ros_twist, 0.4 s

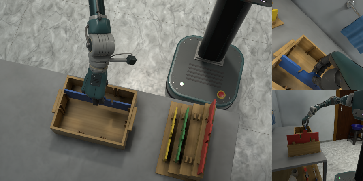R 513 -388 131, 0 -6 -100, 100 9 0, 1, tips 15 40 124, 24 56 125, 7 56 125, -10 43 56, -22 42 51. Base. Camera 853 -152 1319, -31 -10 -94, -29 96 0

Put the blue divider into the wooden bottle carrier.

twist: {linear: {x: 0.000, y: -0.001, z: -0.043}, angular: {x: 0.00, y: 0.00, z: 0.01}}
gripper: {position: 0.000}
thumb: {thumb_x: 0.000, thumb_y: 0.000, thumb_z: 0.000}
index: {index_x: 0.000, index_y: 0.000, index_z: 0.000}
middle: {middle_x: 0.000, middle_y: 0.000, middle_z: 0.000}
ring: {ring_x: 0.000, ring_y: 0.000, ring_z: 0.000}
little: {little_x: 0.000, little_y: 0.000, little_z: 0.000}
cmd_vel: {linear: {x: 0.000, y: 0.000}, angular: {z: 0.000}}
